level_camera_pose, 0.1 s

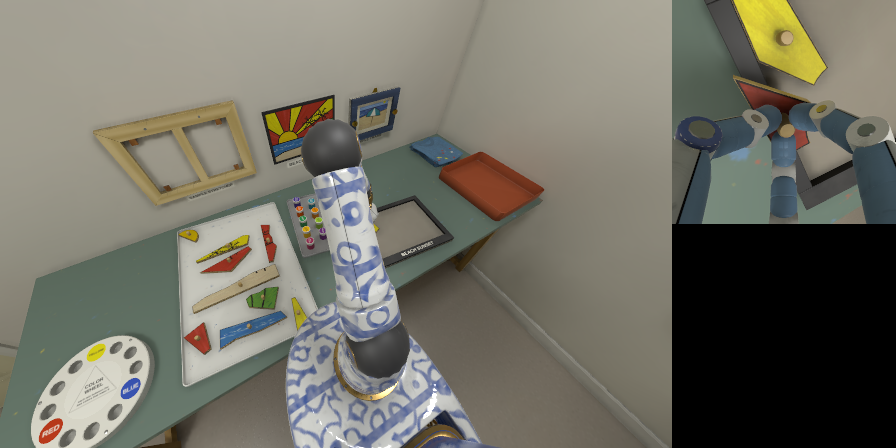R 122 708 571, 22 95 23, 88 -9 -46, 9, tips 0 -11 146, 11 6 146, -12 6 146. Base. Head -29 51. Camera 801, 0 78 63, 100 0 0
R531677393522595523588491454009t500500500i500500500m500500500 B500500500 E500500

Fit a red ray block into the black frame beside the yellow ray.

R536681393524596517585488449000t500505498i495497498m505495497
